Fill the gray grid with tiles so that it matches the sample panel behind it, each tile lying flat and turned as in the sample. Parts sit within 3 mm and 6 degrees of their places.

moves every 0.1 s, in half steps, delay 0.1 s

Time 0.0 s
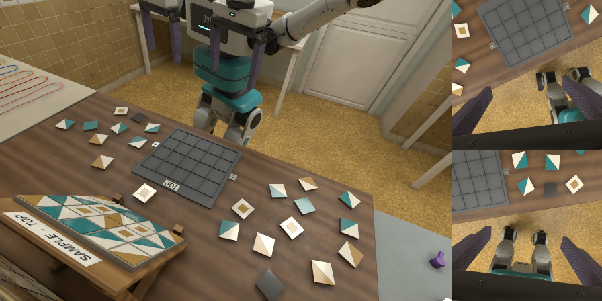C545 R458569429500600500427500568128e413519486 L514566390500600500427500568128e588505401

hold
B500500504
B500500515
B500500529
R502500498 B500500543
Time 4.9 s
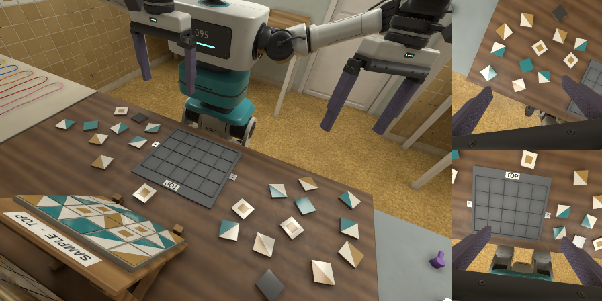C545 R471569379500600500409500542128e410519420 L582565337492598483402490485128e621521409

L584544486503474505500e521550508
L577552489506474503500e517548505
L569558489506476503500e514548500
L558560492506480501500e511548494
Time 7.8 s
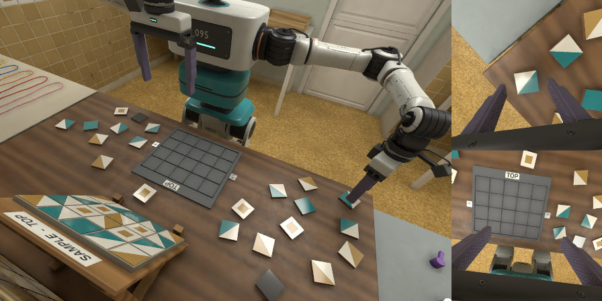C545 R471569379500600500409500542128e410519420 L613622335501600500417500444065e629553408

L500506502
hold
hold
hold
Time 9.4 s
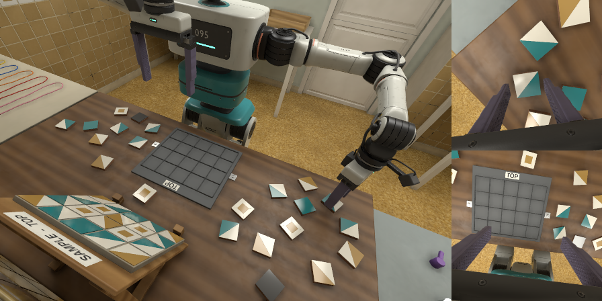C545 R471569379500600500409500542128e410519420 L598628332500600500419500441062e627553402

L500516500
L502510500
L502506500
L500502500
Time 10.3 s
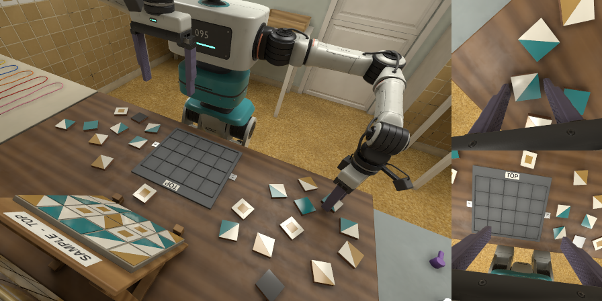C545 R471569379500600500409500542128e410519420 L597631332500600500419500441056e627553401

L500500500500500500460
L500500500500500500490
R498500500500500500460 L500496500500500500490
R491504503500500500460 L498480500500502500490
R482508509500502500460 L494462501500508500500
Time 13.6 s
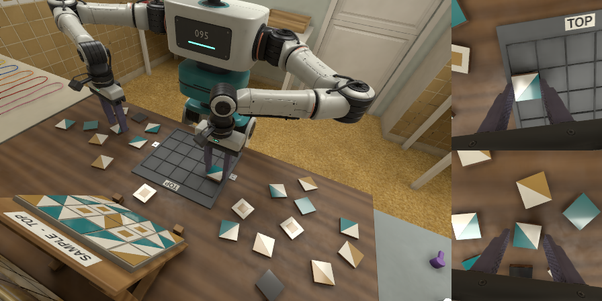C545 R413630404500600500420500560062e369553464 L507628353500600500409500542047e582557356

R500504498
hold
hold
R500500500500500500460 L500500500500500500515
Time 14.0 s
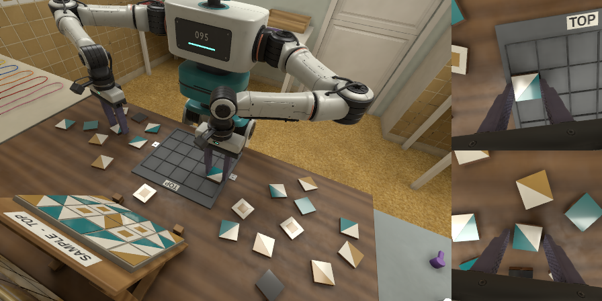C545 R414631404500600500420500560062e369554463 L507629353500600500409500542047e582558356

R500500500500500500460
R500500500500500500460
R500500500500500500460
R500500500500500500490
R500500500500500500490
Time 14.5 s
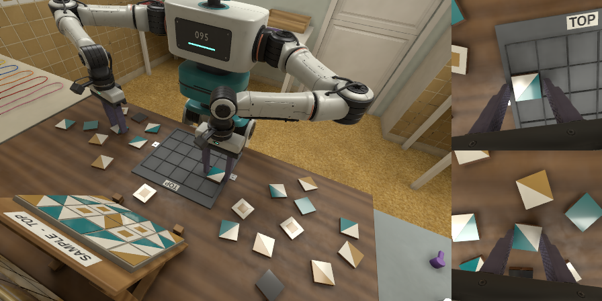C545 R414631404500600500420500560047e369554463 L507629353500600500409500542062e582558356

R500496500500502500490 L500498500
R500478500500506500500e500486500 L502486498500496500500
R502462500500512500500e500478502 L507474495500492500500e506490503
R512460500500524500500 L525472484500488500500
R525462498500534500500 L550476470500482500500
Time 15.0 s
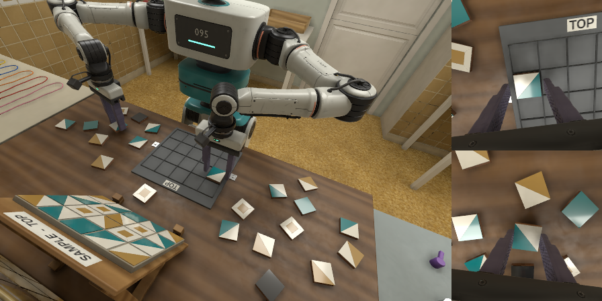C545 R414627404500600500423500564047e369552464 L508626352500600500408500540062e583556357

R538470494500536500500 L571480455500476500500
R550482492500536500500 L586488446500470500500
R563492490500536500500 L591496443500466500500
R573498490500534498500 L591500443500466498500
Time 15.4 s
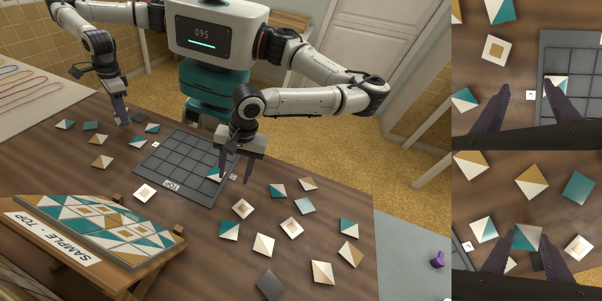C545 R422620402500600500443500582047e371549458 L522622343500600500403500522062e595555363

R583500490500536498500e532488430 L591500443500466498500
R588500487500536500500 L591500443500466500500
R588500487500536500500 L591500441498466500500
R588502487498536498500 L591500443498466498500
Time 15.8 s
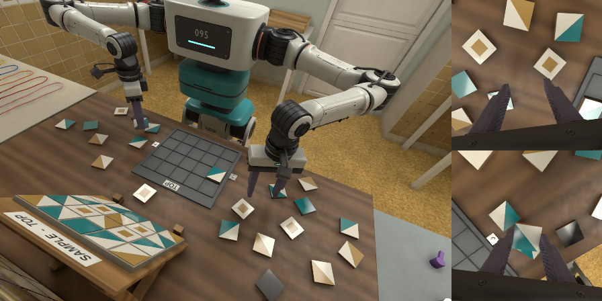C545 R439620400499600500467500594047e378547441 L543622329500600501400500496062e606555371

R587502489498536498500 L591502443500466498500
R589500489500536498500 L591502443500464500500e514492511
R589502487500538498500 L591502443498464500500
R585502488498538500500 L591502443498466498500
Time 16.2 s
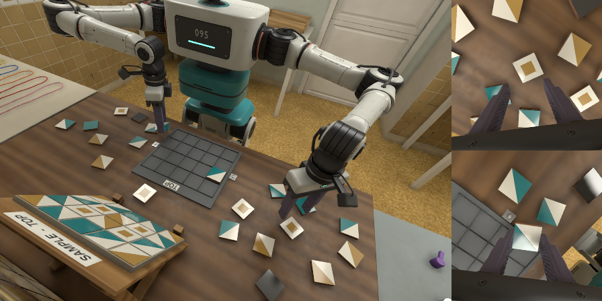C545 R459620397500600500495500600047e390547425 L563622316499600501405500469062e610555375

R575502491498536500500 L591504443498468498500
R564502491498536498500 L589502442498470500500
R552504493500534498500 L584502446498476500500
R539504495500532498500 L575504452498482498500
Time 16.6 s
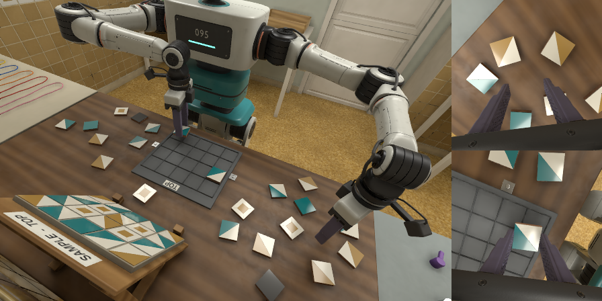C545 R476621394500600500523500597047e404547414 L583623303499600501416500446062e609555374

R525502496500526500500 L553504464498486498500
R513500498498516500500 L530502479498492498500
R504500499 L512500490
hold
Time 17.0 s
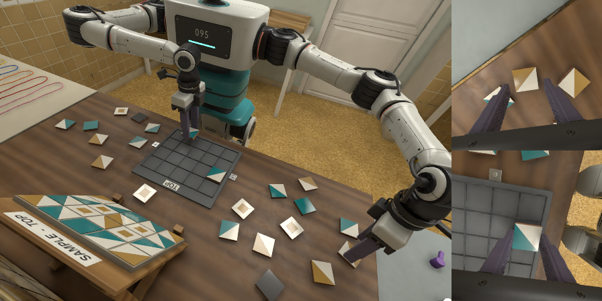C545 R482622393500600500542500591047e410547411 L595623295499600500422500437062e604555369

R500500500
L500500500
R500502500 L500502500
R500514500 L500516500
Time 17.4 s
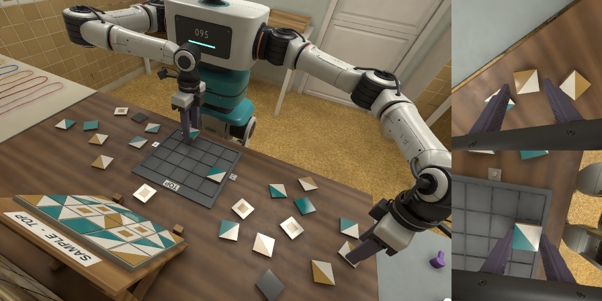C545 R483622393500600499542501591047e410547411 L596623295500600500422500437062e604555369

R502528500500502500500 L500530500
R502530500 L500532500
R500524500 L500526500
R500516500 L500518500
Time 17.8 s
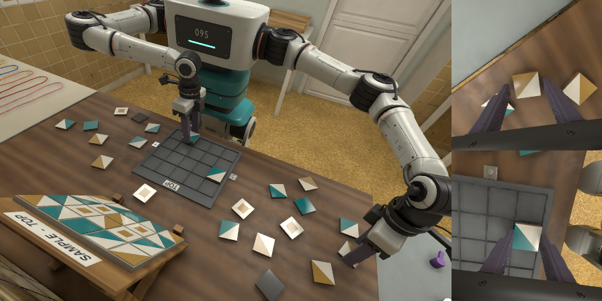C545 R483627393500600500543500590047e410550410 L596629295500600500422500437062e604557369

R500512500 L500512500
hold
hold
hold
R500500500500500500515 L500500500500498500460
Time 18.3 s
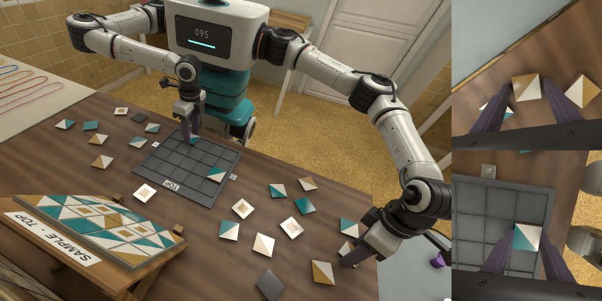C545 R483629393500600500543500590047e410551410 L596631295500600500422500437062e604558369

L500500500500498500460
L500500500500500500460
hold
hold
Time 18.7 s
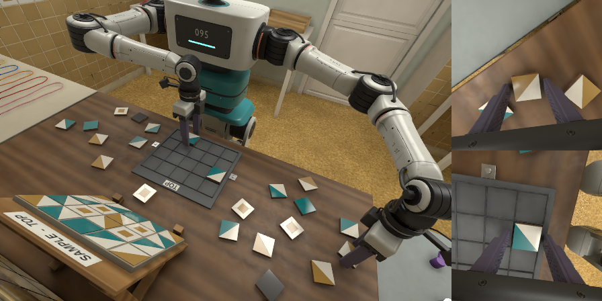C545 R483629393500600500543500590062e410551410 L596631295500600500423500437062e604558369

hold
L500500500500500500460
L500500500500500500490
R500494500500498500500 L500488500500500500490
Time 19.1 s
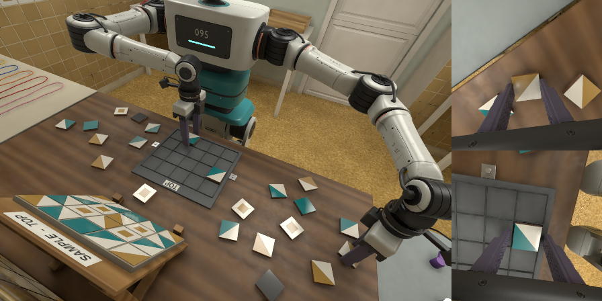C545 R483629393500600500543500590062e410551410 L596631295500600500423500437047e604558369

R498480500 L498470502500498500490
R493470503500496500500 L484458509500496500500
R485470507500494500500 L461458524500496500500
R473478514500490500500 L437466538502494500500
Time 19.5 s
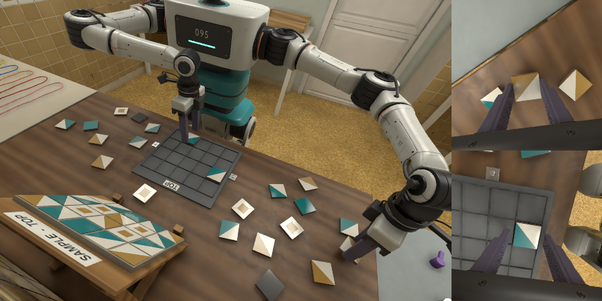C545 R482625393500600499540500591062e409549411 L593625296500600499424500435047e605556370

R462486518500488500500 L417476549502492500500
R452492522500488500500 L408488553502490502500
R440496528502486500500e447490538 L405496557502488502500e509492510
R433500533502486500500 L405500559502488502500
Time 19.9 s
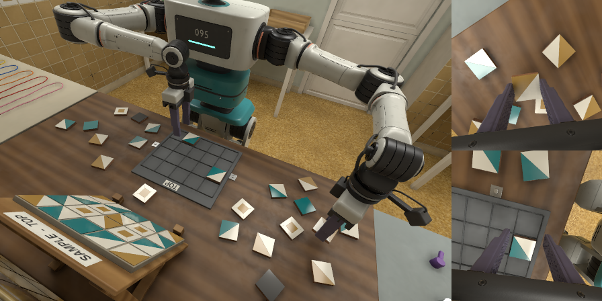C545 R472622398500600499532501595062e401547416 L575620307500600499428500430047e609555374

R427500534500486500500 L405500557502488500500
R425500536500486502500 L405502557502490500500
R423500535502486502500 L403500556502490502500
R423502535502486500500 L405500557502488502500
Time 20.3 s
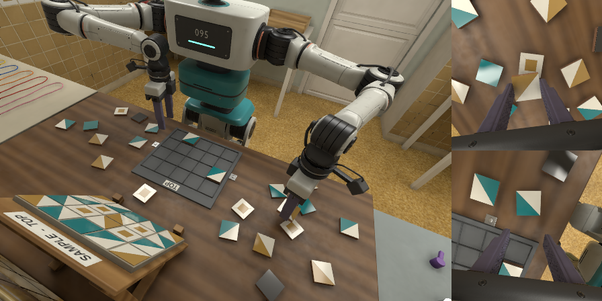C545 R456622406500600499521501598062e387546429 L554620320501600500434500424047e608554373

R425502538502486500500 L405500555502488500500
R425502538502486502500 L405500555500490500500e465498468
R423500535500486502500 L405502555500490502500e459494467
R423500535500486500500 L407502557502488502500
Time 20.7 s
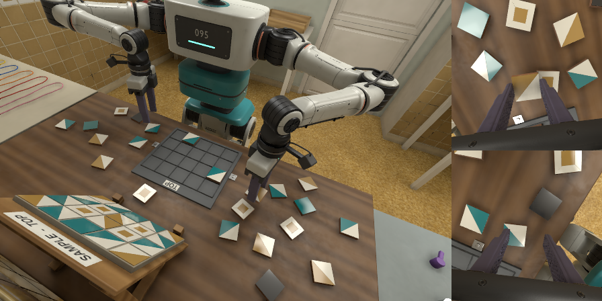C545 R439622414500600499510500599062e374548448 L533620333501600499441500419047e601555367

R425502538502486500500 L405500557502488500500
R425504538502486502500 L405500557500490500500
R425504536502486502500 L405502555500490502500
R429502533502486502500 L407502555502488502500
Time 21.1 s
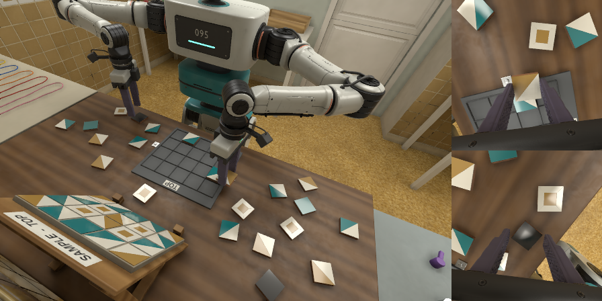C545 R422622423501600499499501600062e368550472 L512621346501600500448500414047e588555359

R438502528500486500500 L407502555502488502500e416496469
R449504524500488500500 L410504553500492502500
R460502518500492502500 L414504550500494500500
R474500512502494502500 L430502541500494500500
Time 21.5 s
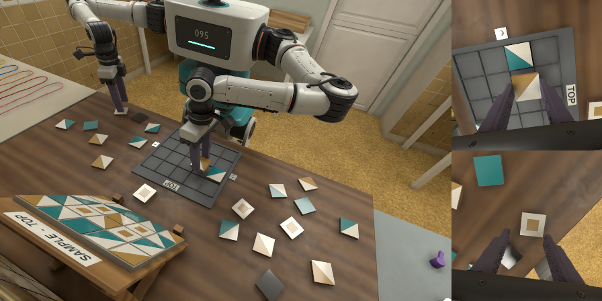C545 R410623429501600499489501599062e368553491 L492622358501600500455500411047e569555352

R483502507502496500500 L455502527500496502500
R491502505500498500500 L478500512
hold
hold
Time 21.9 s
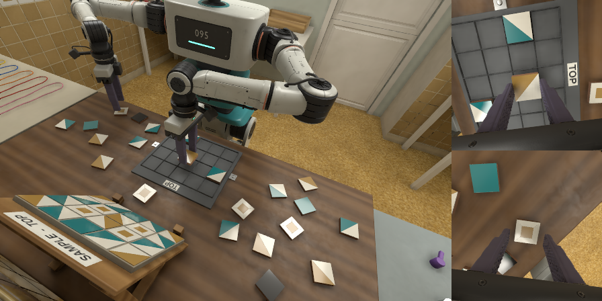C545 R406623431501600500487500599062e369553496 L483622364500600500457500410047e557555351

L500500500
hold
R500508500 L500508500
R500524500 L502524500
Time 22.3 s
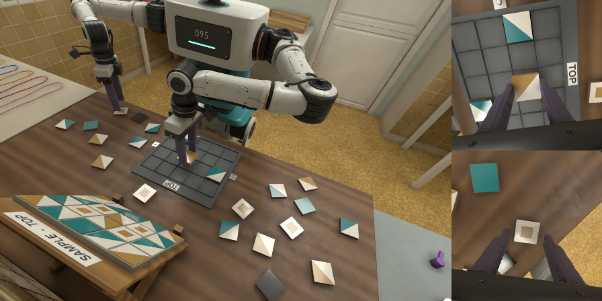C545 R406623431500600500487500599062e369553496 L483622364500600500457500410047e557555351

R500532500 L502530500
R500530500e499500496 L502528500
R500522500e497498495 L500522500
R500514500e498500498 L500514500
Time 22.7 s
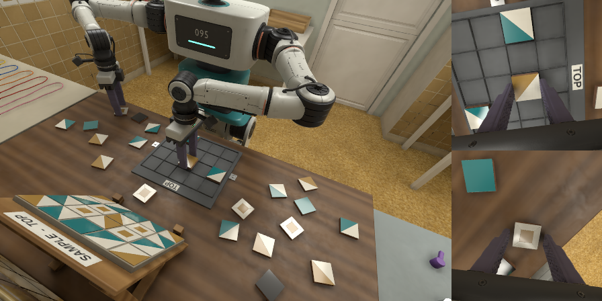C545 R406630431500600500487500599062e369554496 L484628364500600500457500410047e557558351

R500508500 L500508500
hold
hold
R500500500500500500460 L500502500500498500515
R500500500500500500460
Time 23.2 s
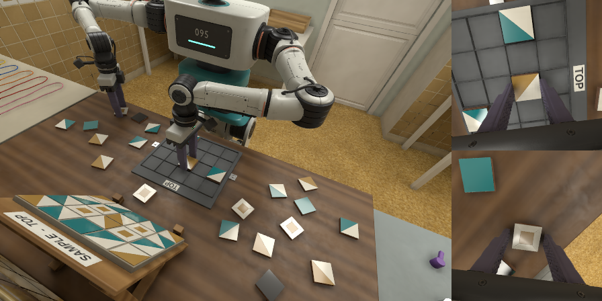C545 R406631431500600500487500599062e369554495 L483629364500600500457500410047e557559351

R500500500500500500460
R500500500500500500460
R500500500500500500490
R500500500500500500490
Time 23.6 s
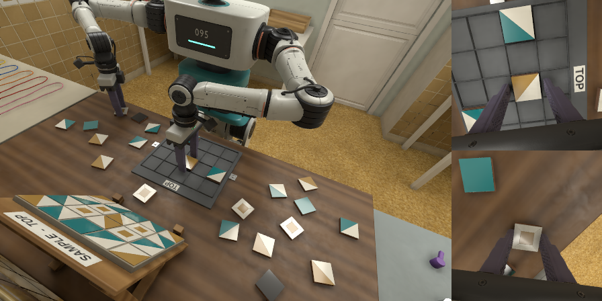C545 R406631431500600500487500599047e369554495 L483630364500600500458500409062e557559351

R500496500500498500490 L500496500
R500478500500496500500 L500484498500498500500
R502460498500494500500 L505474497500496500500
R514458492500488500500 L522470492500492500500
R525462482502484500500 L543474485500488500500
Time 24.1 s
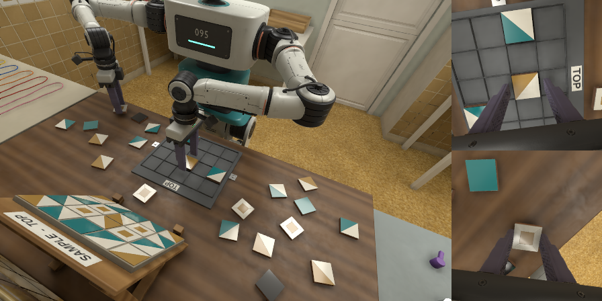C545 R407627431500600499484501599047e369553496 L484626363500600500459500409062e558557351

R539472472502478500500 L567482477500484500500
R551482464500474500500 L584488470502480500500
R564492456500472500500e501480401 L595494466502478500500
R576498448498470500500e509480386 L598500464500476500500
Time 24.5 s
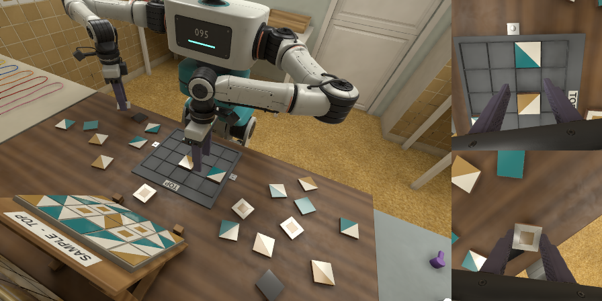C545 R415620425500600500468500595047e367551483 L498622358500600500471500404062e573555353

R583500443498470500500e521484378 L598502462500476498500
R589500440500470498500e534488372 L599500464500478498500
R592500439500468498500e546494376 L599500464500478498500
R592500437498468500500e554496386 L599502464500476498500
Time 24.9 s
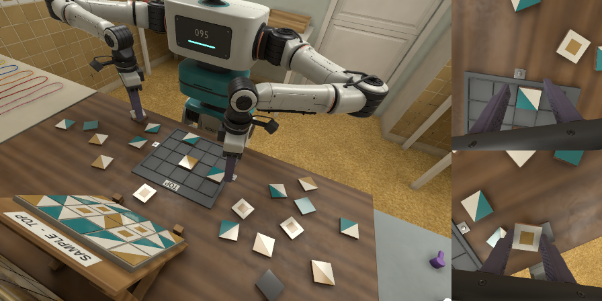C545 R433620412500600501447499585047e372547455 L520622350499600500489500401062e594555362

R592502439498470500500e565496393 L599502464500476498500
R592502439498470498500e569500406 L598502464500476500500
R590502438498470498500e573500417 L598502462500476500500
R587502440498470498500 L598502464498478498500
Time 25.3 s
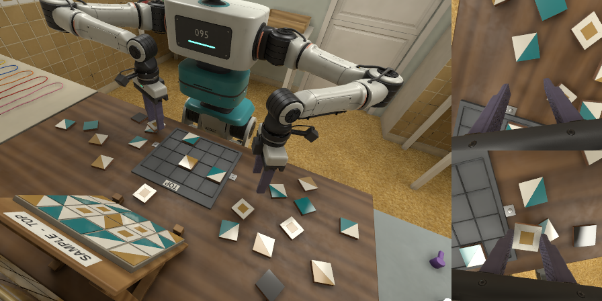C545 R453621398500600501428499570047e386546430 L542622341499600500507500400062e609555374

R578502446498470500500 L598502464498478498500
R565504454498472500500 L598502464500480498500
R551504462498478498500 L585504468500484500500
R540502470498484498500 L567504475500486500500
